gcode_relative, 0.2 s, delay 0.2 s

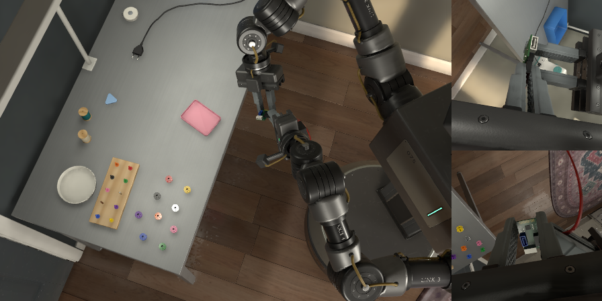R 390 -348 280, 6 57 -82, -66 64 40, 24. L 389 -313 297, -7 -82 -57, -6 -56 82, 5. Camera 691 89 1472, -12 -30 -95, -90 44 -2

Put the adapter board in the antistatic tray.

T1 G91 G1 X0.0 Y0.0 Z0.0 A0.0 B0.0 C0.0 S0.0
T2 G91 G1 X0.0 Y0.0 Z0.0 A0.0 B0.0 C0.0 S23.7
